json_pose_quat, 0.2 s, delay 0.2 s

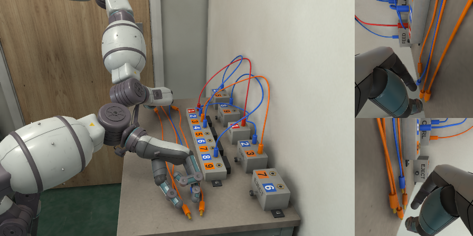R 646 -506 880, 17 -81 -56, 99 15 8, 9, tips 21 38 153, 23 79 155, 8 55 93. L 644 19 880, -5 83 -55, -99 -11 -8, 9, tips 21 -38 153, 23 -79 155, 9 -54 93. Camera 537 -1015 1372, 16 87 -47, 98 -19 -2
{"right": {"position": [0.646, -0.506, 0.880], "rotation": [0.378, 0.588, 0.658, -0.280], "gripper": 0.009, "thumb": [0.021, 0.038, 0.153], "index": [0.023, 0.079, 0.155], "middle": [0.008, 0.055, 0.093]}, "left": {"position": [0.644, 0.019, 0.880], "rotation": [0.341, -0.671, 0.571, 0.328], "gripper": 0.009, "thumb": [0.021, -0.038, 0.153], "index": [0.023, -0.079, 0.155], "middle": [0.009, -0.054, 0.093]}}

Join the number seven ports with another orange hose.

{"right": {"position": [0.645, -0.506, 0.876], "rotation": [0.381, 0.587, 0.655, -0.286], "thumb": [0.021, 0.037, 0.154]}, "left": {"position": [0.644, 0.020, 0.876], "rotation": [0.344, -0.668, 0.570, 0.332]}}
